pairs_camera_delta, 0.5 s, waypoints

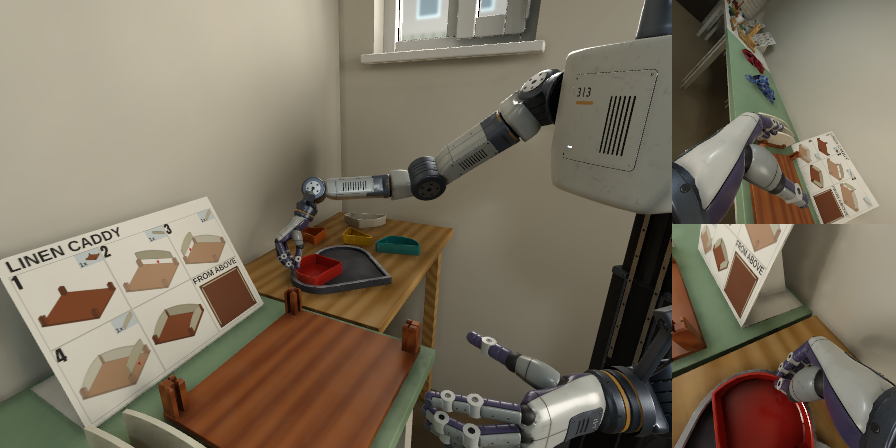R -116 116 1033, 24 97 -5, -97 24 -6, 0, tips 15 41 124, 21 54 126, 3 53 124, -12 48 121, -28 51 109. L 138 164 415, -78 -20 59, 62 -35 70, 96, tips 15 12 123, 21 -106 124, 4 -106 125, -13 -107 122, -28 -104 102. Base. Camera 494, -2 -94 -33

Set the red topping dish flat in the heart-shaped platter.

R: position x=+0 y=+0 z=+0 rotation rx=+0.0 ry=-0.5 rz=-0.1 grip=+12 thumb thumb_x=+0 thumb_y=-10 thumb_z=+0 index index_x=+0 index_y=+9 index_z=+0 middle middle_x=+0 middle_y=+9 middle_z=+0 ring ring_x=+0 ring_y=+11 ring_z=+0 little little_x=+0 little_y=+9 little_z=+0 | L: position x=+0 y=+0 z=+0 | base forward=+0 left=+0 turn_left=+0.0
